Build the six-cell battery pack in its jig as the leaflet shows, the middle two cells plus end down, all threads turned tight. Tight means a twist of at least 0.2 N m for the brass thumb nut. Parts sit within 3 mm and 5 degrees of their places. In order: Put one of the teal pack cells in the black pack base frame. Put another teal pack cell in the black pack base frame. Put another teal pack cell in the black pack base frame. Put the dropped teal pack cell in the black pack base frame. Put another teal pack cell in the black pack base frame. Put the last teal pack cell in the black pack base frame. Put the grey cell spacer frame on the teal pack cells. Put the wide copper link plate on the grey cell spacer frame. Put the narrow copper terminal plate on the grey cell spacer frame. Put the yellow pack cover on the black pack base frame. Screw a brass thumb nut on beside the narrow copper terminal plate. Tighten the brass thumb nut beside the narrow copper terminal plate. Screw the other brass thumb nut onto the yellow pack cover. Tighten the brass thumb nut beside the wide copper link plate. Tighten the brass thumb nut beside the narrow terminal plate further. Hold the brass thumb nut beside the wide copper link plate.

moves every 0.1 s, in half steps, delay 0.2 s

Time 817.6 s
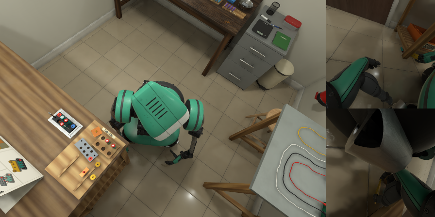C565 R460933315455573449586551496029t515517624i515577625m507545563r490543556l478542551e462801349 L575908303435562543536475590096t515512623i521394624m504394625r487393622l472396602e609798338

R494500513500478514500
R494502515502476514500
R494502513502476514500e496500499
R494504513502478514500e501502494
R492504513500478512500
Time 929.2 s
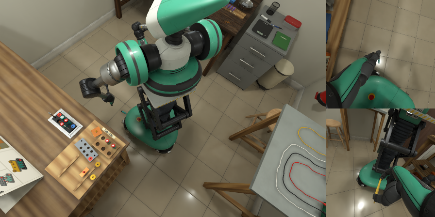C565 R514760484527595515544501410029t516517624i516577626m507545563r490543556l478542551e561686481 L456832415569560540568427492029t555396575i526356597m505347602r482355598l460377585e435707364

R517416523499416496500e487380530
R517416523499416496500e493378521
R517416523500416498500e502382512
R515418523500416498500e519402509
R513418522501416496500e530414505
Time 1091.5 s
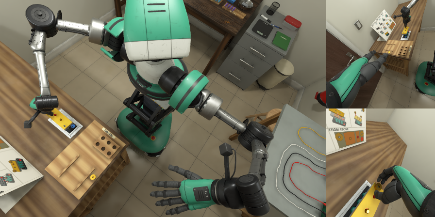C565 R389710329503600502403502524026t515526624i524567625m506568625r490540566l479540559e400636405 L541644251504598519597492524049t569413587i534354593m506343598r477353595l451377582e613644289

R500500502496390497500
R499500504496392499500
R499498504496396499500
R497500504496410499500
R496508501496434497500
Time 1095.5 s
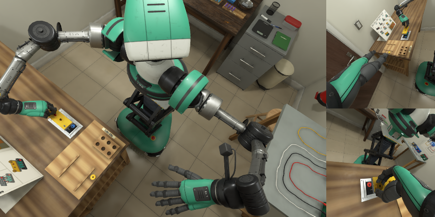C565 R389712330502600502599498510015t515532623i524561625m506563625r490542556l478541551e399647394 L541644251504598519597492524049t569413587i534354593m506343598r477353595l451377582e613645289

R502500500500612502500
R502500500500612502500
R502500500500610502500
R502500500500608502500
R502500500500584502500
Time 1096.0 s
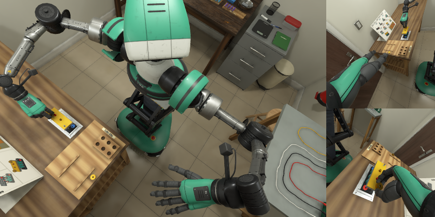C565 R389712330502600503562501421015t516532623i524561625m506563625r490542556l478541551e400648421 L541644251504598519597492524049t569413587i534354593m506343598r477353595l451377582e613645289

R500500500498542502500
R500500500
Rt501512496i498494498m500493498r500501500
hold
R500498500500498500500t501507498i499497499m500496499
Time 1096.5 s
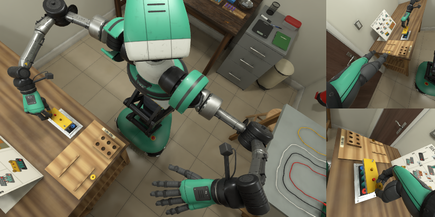C565 R389712330502600502528501404015t516532623i524561625m506563625r490542556l478541551e403649430 L541644251504598519597492524049t569413587i534354593m506343598r477353595l451377582e613645289

R500498500500496500500t500501500i501500500m500499500r500499500
R500498500500492500500t500499500i501501500m500501500
R500498500500488500500t500499500i500501500m500502500e495492493
R500494502500480500500t500499500i500502500
R500488500500470500500t500498500i500502500m500502500
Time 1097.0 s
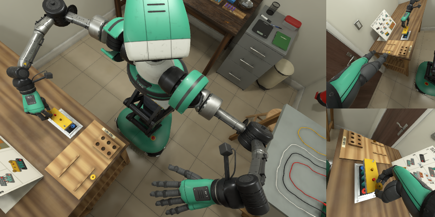C565 R389712330502600501533501406019t516529624i525563625m506565625r490542556l478541551e402648429 L541644251504598519597492524049t569413587i534354593m506343598r477353595l451377582e613645289

R502488500500448500500i500502500m500502499
R500492502500418498500
R498498500498396498500t500499500i499502500m500501500r500498502l501498502
R498500498498388498500t499499500r500499506l501498505e485494388
R498500498498388498500t499498500i499502500r500499505l501498506
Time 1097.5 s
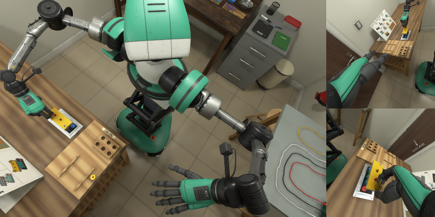C565 R389709330502600502579499439024t516528624i524566625m506568625r490541556l478541551e399647416 L541644251504598519597492524049t569413587i534354593m506343598r477353595l451377582e613645289

R500498498498388500500r500500504l500499503
R500500500500388500500r500500502l500500502
R500500500500388500500r500500502l500500502
R500498500500388500500r500500502
R500500500500388500500r500500502e518484440
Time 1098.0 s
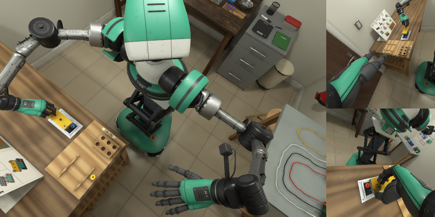C565 R389709330502600501597497525027t515526624i523568625m506568625r490540562l478539557e399647394 L541644251504598519597492524049t569413587i534354593m506343598r477353595l451377582e613644289

R498500498500388502500r500500502l500500502
R500498498500386502500r500500502e515464470
R500498500500386502500
R500498500500388502500
R500500500498388500500e500470522
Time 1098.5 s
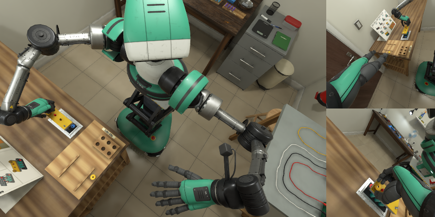C565 R389709329503600501520498598027t515526624i523568625m506568625r490540566l478539560e404641380 L541644250504598519597492524049t569413587i534354593m506343598r477353595l451377582e613645289

R500500500498388500500
R502500500498388500500
R502500500498390500500
R502500500498390500500
R502500500498390500500
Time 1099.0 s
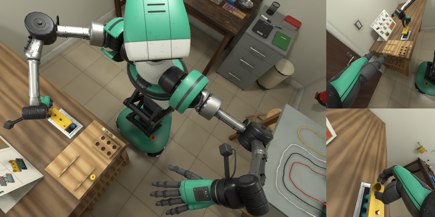C565 R389709329503600502435501576027t515526624i523568625m506568625r490540566l478539560e403635387 L541644250504598519597492524049t569413587i534354593m506343598r477353595l451377582e613645289

R502500502496388499500
R504500503496388497500e494540616
R504500503496390497500
R499500504496390499500
R500498502496392499500
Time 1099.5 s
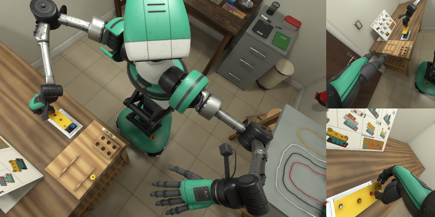C565 R390710329503600502403504476027t515526624i523568625m506568625r490540566l478539560e401640417 L541644251504598519597492524049t569413587i534354593m506343598r477353595l451377582e613645289

R500500502496394499500
R498500502496408499500
R495508503496432497500m501500500
R496512501496458497500
R498510500498480498500
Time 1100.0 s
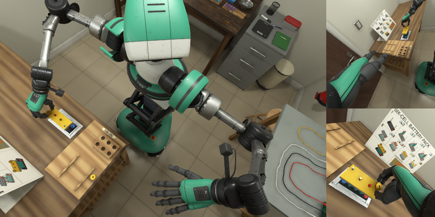C565 R390710329502600502455503411027t515526624i523568625m506568625r490540566l478539560e404649434 L541644251504598519597492524049t569413587i534354593m506343598r477353595l451377582e613645289

R500502500
hold
hold
R498498500500494500500t500503500i500497500m500495500
R496498499500488500500i500496500
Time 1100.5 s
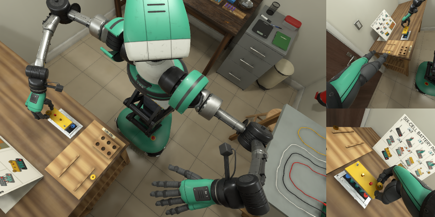C565 R390711330502600502463503407027t515526624i523568625m507568625r490540566l478539560e405649435 L541644251504598519597492524049t569413587i534354593m506343598r477353595l451377582e613645289

R498500500498488500500t500503501m500495500
R500500500498492500500t500503500i500496500m500500499
R500500502500502500500t500503500i500496500
R502500502502518500500t500502500i500496500
R502500500502548500500t500503499i500499499m499497499e499504494
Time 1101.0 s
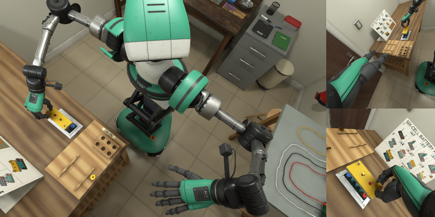C565 R389711329502600501470502405020t515529624i523563625m507565625r490540566l478539560e405649435 L541644251504598519597492524049t569413587i534354593m506343598r477353595l451377582e613645289

R500502500502576500500t501510497i499496498m499493498r500500498l501501498e491510480 Le502496502
R500502498502594500500t502517494i499493497m499490497r500500497
R500500498502604502500t503521493i498490497m500489496l501501497
R498500498502610502500r500500497
R498500498504612501500t502520493r500500497l500500498
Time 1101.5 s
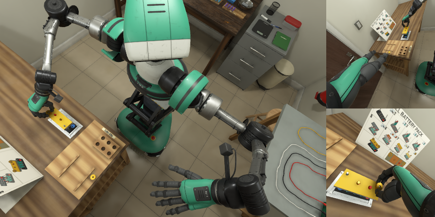C565 R390711329503600502423503437016t515532624i524562624m506564625r490540564l479540558e403650431 L541644251504598519597492524049t569413587i534354593m506343598r477353595l451377582e613644289

R498500498504612501500l500500498e486472386
R498500498504612501500r500500497l500500498 Le500500500
R498500500504612501500
R500500500506612501500m499489496r500501497l500501498e508484400
R500500500506612499500e517464406
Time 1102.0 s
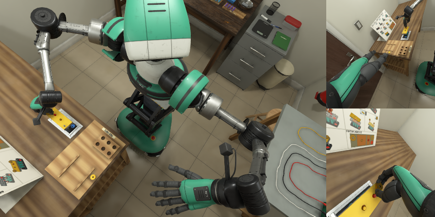C565 R389711329502600500405502531016t515532624i523561625m507564625r490540560l479540555e399645406 L541644251504598519597492524049t569413587i534354593m506343598r477353595l451377582e613644289

R498500500504612501500e521466416
R498498502502612500500r500501498l500501498e518484436
R498498502502612500500
R498498502502612500500
R500498502502610500500r499501499
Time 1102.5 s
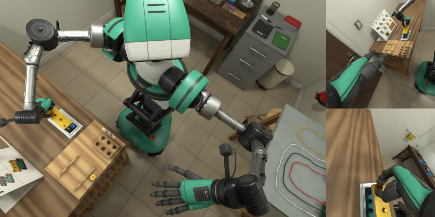C565 R389711329502600502486499599015t514532624i524561625m506564625r490542557l478542552e403641382 L541644251504598519597492524049t569413587i534354593m506343598r477353595l451377582e613645289

R500498502502610502500
R500498502502610502500e494514513
R500498502502612500500
R500500502502612500500
R500500502502610500500
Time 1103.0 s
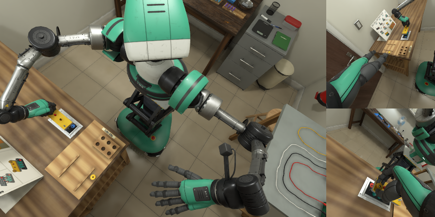C565 R389711329502600502576497565015t514532624i524561625m506564625r489542556l478542551e402647383 L541644251504598519597492524049t569413587i534354593m506343598r477353595l451377582e613644289

R502500502502610502500
R502500502500612502500
R502500502500612502500
R502500500500612502500
R500500500500612502500
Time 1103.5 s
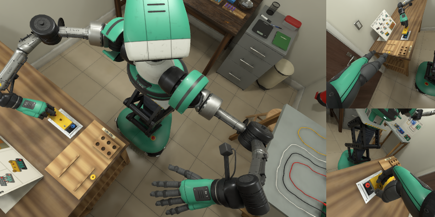C565 R389712330502600502598498480015t514532623i524561625m506564625r489542556l478542551e399648399 L541644251504598519597492524049t569413587i534354593m506343598r477353595l451377582e613644289

R500500500500610502500
R502500500502608502500
R502500500500582502500
R500500500498542502500
hold
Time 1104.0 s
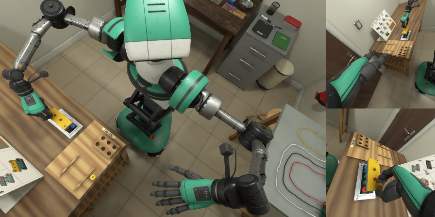C565 R390712330503600503533502406015t515532624i524561625m506564625r489542556l478542551e402649429 L541644251504598519597492524049t569413587i534354593m506343598r477353595l451377582e613645289

Rt502512497i499493498m500492497l500500499
Rt502514496i498492497m500491496r500501500
R500498500500498500500t501507498i499496499m500495498
R498498500500496500500t500501500i499500500m500500501r500499500l500500501
R498498500500492500500t500500499i500501500m500501500r500499500
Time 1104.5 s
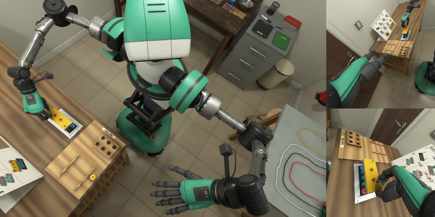C565 R389712329502600502528501404016t515532624i524561625m506564625r489543556l478542551e403649430 L541644251504598519597492524049t569413587i534354593m506343598r477353595l451377582e613645289

R498498502500488500500t499499500i500502500m500502500
R498494502500480500500t499499499m500502499
R500488500498470500500t499498500i500502500m500503500e493490481
R500486500498448500500t500498500
R498492500500418500500m500501500
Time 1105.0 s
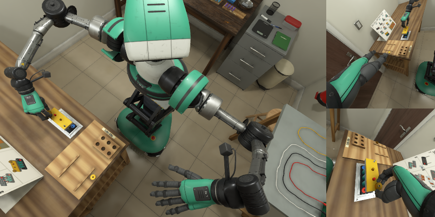C565 R389711330502600502539501408021t515530624i524565625m506567625r490542556l477542551e402649428 L541644251504598519597492524049t569413587i534354593m506343598r477353595l451377582e613645289

R500500500500396498500t500498500i500502500r500499504l501500501
R500500498498388498500l501498503
R500500498498388498500t500498501r500499507l502497504
R500500498498388498500i500501500m501500500l501498505e502496387
R500500500500386500500r500499504l500500503
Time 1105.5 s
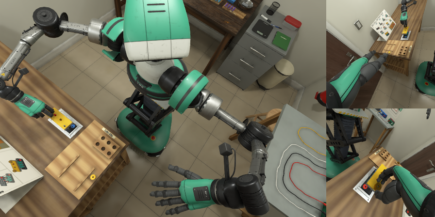C565 R389709330502600501597498475026t514527624i524567625m506568625r490541560l478540554e398648405 L541644250504598519597492524049t569413587i534354593m506343598r477353595l451377582e613644289

R500498500500386500500r500500502l500500503
R500500500500388500500r500500502
R500500498500388500500r500500502
R500500498500388502500l501500501e517472456
R500500500500388502500
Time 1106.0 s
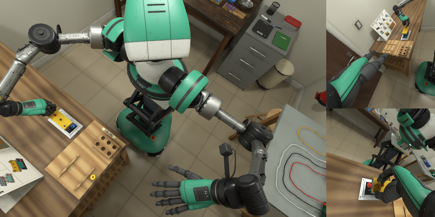C565 R389709329503600500579497561027t514526625i524568625m507568625r490540565l478539559e401647386 L541644250504598519597492524049t569413587i534354593m506343598r477353595l451377582e613645289

R500498500500388502500e509464493
R502500500500388500500
R500500500500388500500
R500500500498388500500
R502498498496388499500e494470550
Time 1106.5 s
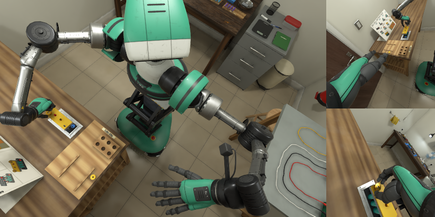C565 R389709329503600502480499598027t514526625i524568625m507568625r490540566l479539559e404639383 L541644250504598519597492524049t569413587i534354593m506343598r477353595l451377582e613645289

R504500501498388500500
R504500501498388500500
R502500500498390500500
R502500502496390499500
R502500502496390499500e494536612
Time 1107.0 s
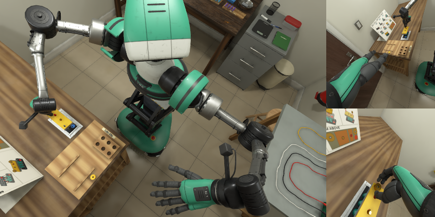C565 R389709329503600502406502535027t514526625i524568625m507568625r490540566l479539559e401635399 L541644251504598519597492524049t569413587i534354593m506343598r477353595l451377582e613644289

R502500502496388497500e501558620
R501500504496390497500
R499500504496392499500
R498498502496396499500
R498502502496408499500
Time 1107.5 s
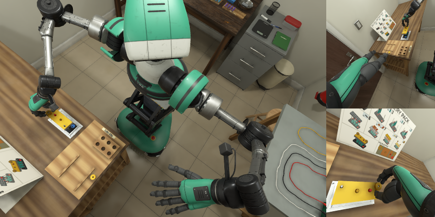C565 R390710329503600503415504448027t514526625i524568625m507568625r490540566l479539559e401643423 L541644251504598519597492524049t569413587i534354593m506343598r477353595l451377582e613644289

R498508502496430497500
R496512501496456497500
hold
R498502500498496500500
hold
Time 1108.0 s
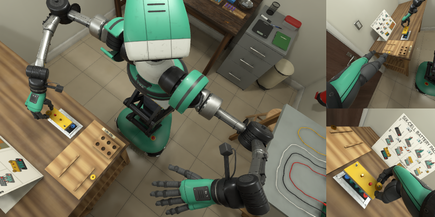C565 R390711329502600502463502407027t514526625i524568625m507568625r490540566l479539559e405650435 L541644251504598519597492524049t569413587i534354593m506343598r477353595l451377582e613644289

hold
R500500502500494498500t501506500i500496500m500496500
R500500502500488498500m500495500
R500500500500488500500t500506500i500495500
R502500500500492500500t500503500i500495500m499500500
R502500500500502500500t500500499i500495500m500501500
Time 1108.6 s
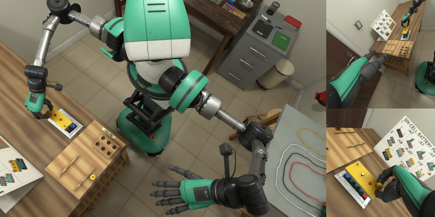C565 R390711329503600502467502406020t515530625i524565625m507566625r490540566l479539559e405650435 L541644251504598519597492524049t569413587i534354593m506343598r477353595l451377582e613644289

R500500500502518500500t500505498i500499499m500497499
R500502500502548500500t501513496i499496498m500492497r500500498l500500499
R502502500502576500500t502519495i498493498m499491497r500500497l500500497e493500481
R500500500502594502500t502518495i498492498m499491497 Le500500500
R500502498502604502500t502519494i498491497m499489496r500500497
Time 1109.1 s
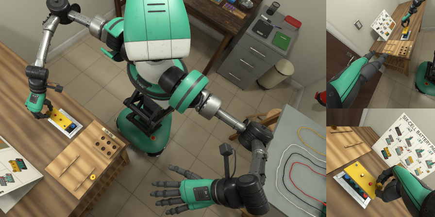C565 R390711329503600502449503414017t515532624i524562625m507565625r490540565l479539559e404650433 L541644251504598519597492524049t569413587i534354593m506343598r477353595l451377582e613645289

R498502498502610502500t502521492i498489496m500488495r500500497l501501498
R498502498504612501500t503522492m500488495l501501498
R498502500504612501500r500500497l501501498
R498500500504612501500l500500498e494484388
R498500500504614501500r500501497l500500498
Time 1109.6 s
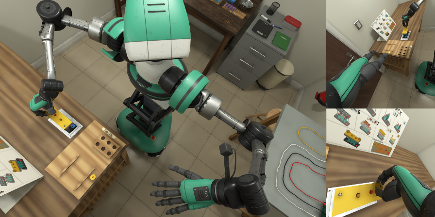C565 R390711329503600501402503482015t515533624i523562625m506564625r490540561l479540555e400646417 L541644251504598519597492524049t569413587i534354593m506343598r477353595l451377582e613644289

R498500502506612501500e508490402
R500500502504612499500t502522492r500501498l500501498e516476411
R498500502504612501500e519476420
R498498502504612501500
R498498502502610500500r500501499l500501499
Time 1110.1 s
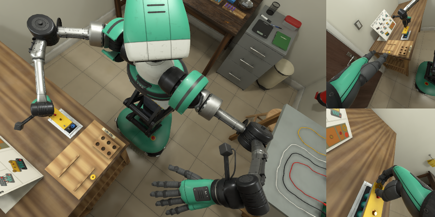C565 R389711329502600501432501574015t515533624i523562625m506564625r490541558l479540552e401642391 L541644250504598519597491524049t569413587i534354593m506343598r477353595l451377582e613644289

R498498502502610500500
R500498502502610500500
R502498502502612500500r500501499
R502498502502612502500
R500500502502610502500
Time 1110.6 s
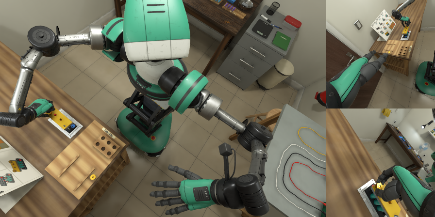C565 R389711329503600502536498593015t514533624i523562625m506565625r490542557l478542551e403647381 L541644251504598519597492524049t569413587i534354593m506343598r477353595l451377582e613645289

R500500502502610500500e486508546
R500498502502610500500
R502500500502612500500
R502500500502612500500
R502500500502612500500
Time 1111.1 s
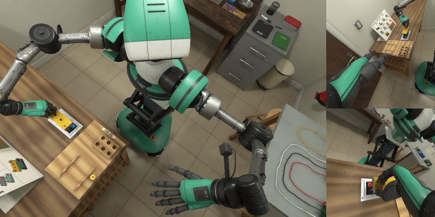C565 R389711330502600502595498530015t514533624i523562625m506565625r490543556l478542551e400649390 L541644251504598519597492524049t569413587i534354593m506343598r477353595l451377582e613644289

R502500502502610502500
R502500502500610502500e511494609
R500500500500610502500
R500500500500608502500
R500500500500584500500
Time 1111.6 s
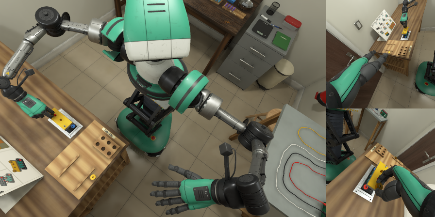C565 R389712330502600503576500435015t515533624i523562625m506565625r490543556l478542551e399649416 L541644251504598519597492524049t569413587i534354593m506343598r477353595l451377582e613644289

R500500500498542500500
hold
hold
hold
R498498502500498500500t502518494i499492497m500490496
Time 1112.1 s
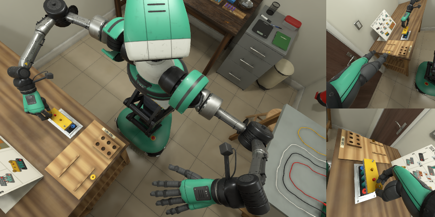C565 R390712330503600501528500404015t515533624i523562625m506565625r490543556l478542551e403650430 L541644251504598519597492524049t569413587i534354593m506343598r477353595l451377582e613645289

R498498502500494500500t501507498i500497499m500496499
R498498500500490500500t500499500i500501500m500501500
R500496500500486500500
R500490500500476500500t499499500i499502500m500502500
R500486500500460500500t499498500i500502500m500502500
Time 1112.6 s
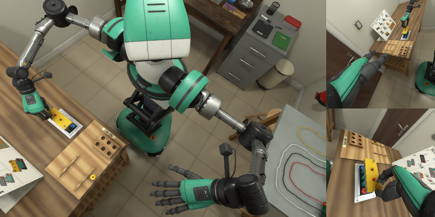C565 R389711330502600501533501406018t516531625i524563625m506566626r490543556l478542551e402650429 L541644251504598519597492524049t569413587i534354593m506343598r477353595l451377582e613645289

R498490500500430500500t499497500i500503500m500504500
R498496500500404498500t500495500i500502500m500502500r500499502l500499501
R498500500498390498500i500502500m500500499r500499504l500498504e481492392
R500500498498386498500t500498500m500499500l501497504
R500498498498384498500m500499500r500499506l501499505
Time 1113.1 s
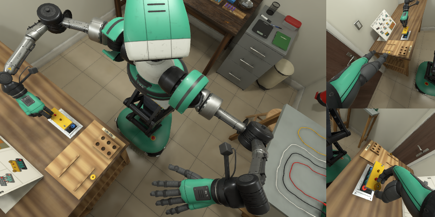C565 R389709330502600502580499440026t515527625i523567625m506569626r490542557l478541551e400649418 L541644251504598519597492524049t569413587i534354593m506343598r477353595l451377582e613644289

R500500500500384498500
R500500500500384500500r500499505l500500502
R500502500500390500500r500500502l500500502
R500508500500416500500r500500502
R500512500502444500500l500500502
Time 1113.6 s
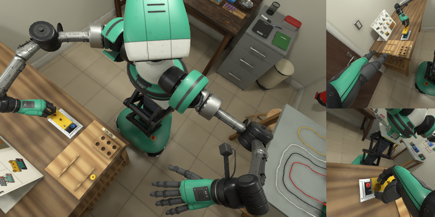C565 R389709329503600501593497538027t515526625i523568625m506568625r490540564l479539557e400649391 L541644251504598519597492524049t569413587i534354593m506343598r477353595l451377582e613645289

R500510502502472502500
hold
hold
hold
R500500500500494500500t500504500i500498500m500497500
R498500498500488500500t500506500i500495500m500495500
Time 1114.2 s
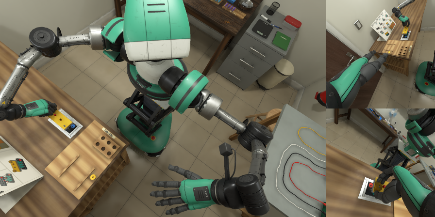C565 R389711329502600502574497567027t515526625i523568625m506568625r490541566l478539559e402649383 L541644251504598519597492524049t569413587i534354593m506343598r477353595l451377582e613645289

R500500498500488500500t500506500m500495500
R500500500500492500500t500505500i500495500m500499500e503492496
R500500500500502500500t500504499i500498500m500497499
R500500500500518500500t501513496i499495498m500494497r500500498l501500499
R500500502500556500500t502520493i499491497m499489496r500500497l501500497
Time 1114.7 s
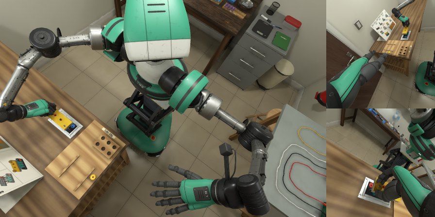C565 R389711329502600502569497573019t515530625i524564626m506565626r490541566l478539559e402648382 L541644251504598519597492524049t569413587i534354593m506343598r477353595l451377582e613645289

R500500502502590500500t502516495i499493498m499492497
R500500502502608500500t502517495i499492498m500490497r500500497
R502500502502612502500t502519494i498491497m500490496r500500497l500500498
R502500502502614502500t502521492i498489496m500488495l500500498e491496606
R502500502502614500500t503522492r499500497l500501498
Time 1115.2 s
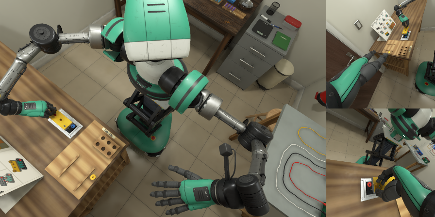C565 R389711329502600502599498515016t515532624i524563625m506564625r491540562l479539556e399650396 L541644251504598519597492524049t569413587i534354593m506343598r477353595l451377582e613645289

R500500502500614500500l501501498
R500500502500614500500r500501497l500501498
R502500502500614502500
R502500500500606502500
R502500500498568500500t502522492r499501498l500501498
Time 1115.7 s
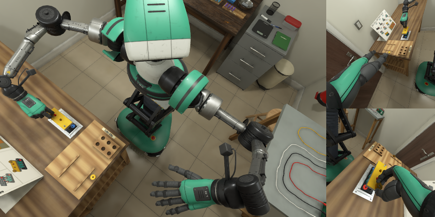C565 R389712330502600503572500431015t515533624i524562625m506564625r490541559l479541553e399650418 L541644251504598519597492524049t569413587i534354593m506343598r477353595l451377582e613645289

R500500500498526500500
Rt502519493i498491497m500490496
Rt502515495i498493498m500492497r500502499
Rt501512496i499495498m500494498r500501500
Rt500504499i500498499m500498499
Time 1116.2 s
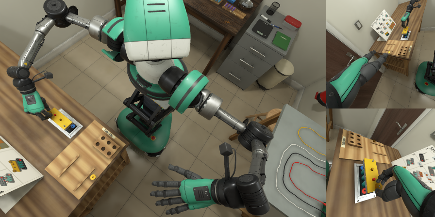C565 R389712330503600501530500405016t515532624i524562625m506564625r490542556l478542551e403651430 L541644251504598519597492524049t569413587i534354593m506343598r477353595l451377582e613645289

Rt499500500i501500500m500501500r500499500
Rt500499500i500501500m500501500r500499500
Rt500499500i500502500m500502500
Rt500498500i499502500m500502500
Rt500494500i499505500m500505500r500499502l500499501
Ri499505500r500499504l500499503
Rm500502500l500499503
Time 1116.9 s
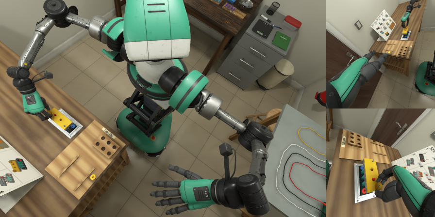C565 R389712330502600501530501405023t515528625i524566625m506567625r490542556l478541551e403651430 L541644251504598519597492524049t569413587i534354593m506343598r477353595l451377582e613645289

Ri500501500r500499506l501499506
R500496500l501499504
R500482500r500500504l500500503
R500466500r500500502l500500502e500488502
R502458500r500500502e502484502
